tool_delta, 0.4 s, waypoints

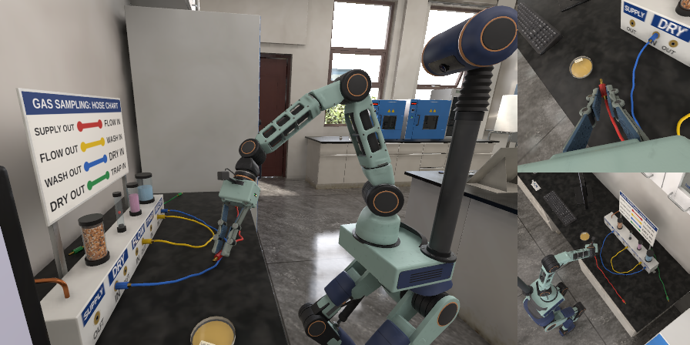R -88 345 560, -26 78 -57, -91 0 41, 14. Base. Camera 456, 0 25 97, 100 -2 0

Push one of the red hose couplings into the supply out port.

R587540567465501545486 B500500500
